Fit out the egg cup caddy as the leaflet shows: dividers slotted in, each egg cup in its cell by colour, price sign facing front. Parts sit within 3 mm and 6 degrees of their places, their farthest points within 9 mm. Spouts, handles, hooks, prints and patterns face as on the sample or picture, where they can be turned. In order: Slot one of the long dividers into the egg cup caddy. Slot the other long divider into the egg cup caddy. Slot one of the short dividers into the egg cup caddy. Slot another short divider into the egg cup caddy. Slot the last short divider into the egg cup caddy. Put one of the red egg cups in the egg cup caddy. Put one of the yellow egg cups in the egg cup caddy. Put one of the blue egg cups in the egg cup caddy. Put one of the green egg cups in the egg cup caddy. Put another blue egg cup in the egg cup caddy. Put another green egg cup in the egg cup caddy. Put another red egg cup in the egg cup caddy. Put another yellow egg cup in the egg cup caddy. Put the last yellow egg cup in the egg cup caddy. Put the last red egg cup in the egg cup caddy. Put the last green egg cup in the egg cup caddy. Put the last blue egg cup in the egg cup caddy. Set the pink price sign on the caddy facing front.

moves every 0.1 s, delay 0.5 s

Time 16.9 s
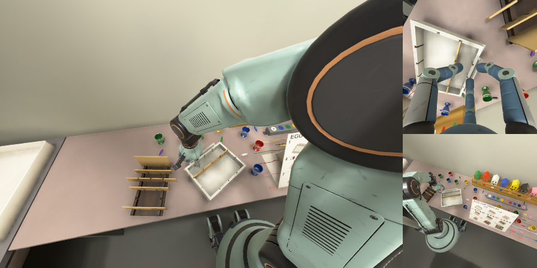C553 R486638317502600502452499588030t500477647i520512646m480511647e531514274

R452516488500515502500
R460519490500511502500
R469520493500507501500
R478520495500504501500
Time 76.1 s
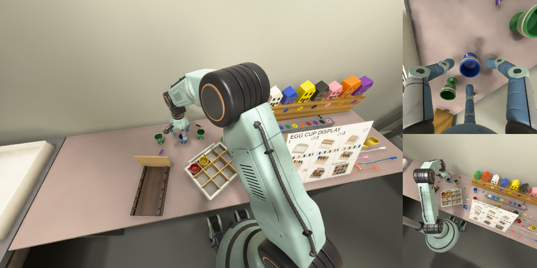C553 R471654364500600500462500592068t500459647i536521647m464521647e514542305

Rt500505500i496498500m505497500
Rt500505500i496498500m505497500
Rt500505500i496498500m505497500
Rt500502500i496497500m502499500
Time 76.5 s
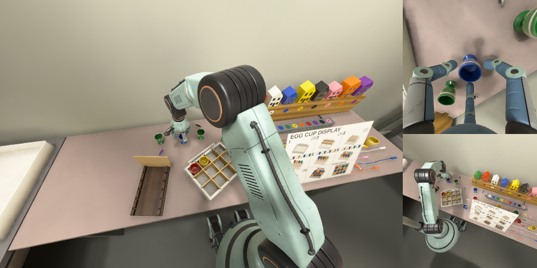C553 R471657364500600500462500592055t500465647i532518647m470518647e513544306

Rt500499500i499499500m500500499
Rt500506498i493496498m508495497
Rt500512495i486493494m515491493
R500499500t500517493i481489491m521487490
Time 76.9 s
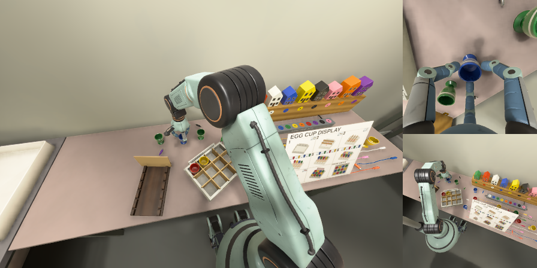C553 R471657364500600500462500592045t500471647i528516647m474515647e513544307

R500495500
R501488499
R503477497
R507467495i481490492
R518462487
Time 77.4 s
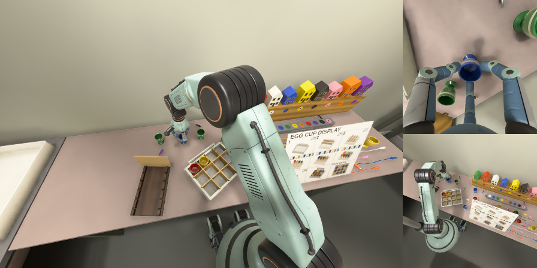C553 R471657364500600500462500592041t500472646i526515647m476514646e513544307

R528463480
R536466475
R540471472
R542477470
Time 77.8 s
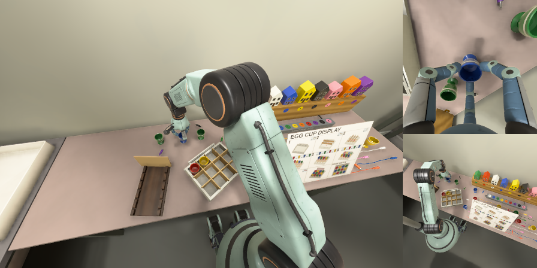C553 R471654364500600500462500592039t500473646i525514646m477514646e515541304

R542482470
R541492470
R538502472
R532511477
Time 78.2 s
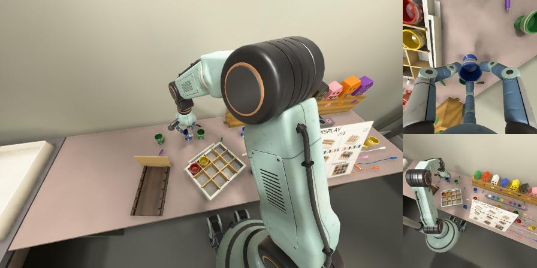C553 R480638357499600500462499592039t500473646i525514646m477514646e524527294

R524515483
R515516490
R509515494
R504511497
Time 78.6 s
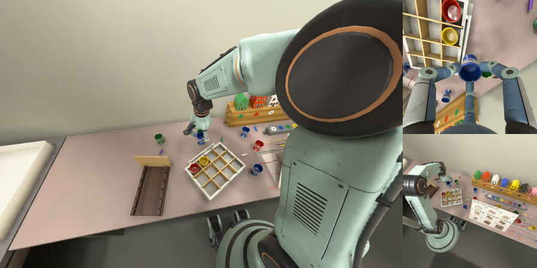C553 R498629345499600501462499592039t500473646i525514646m477514646e536516281

R501506499
hold
hold
hold
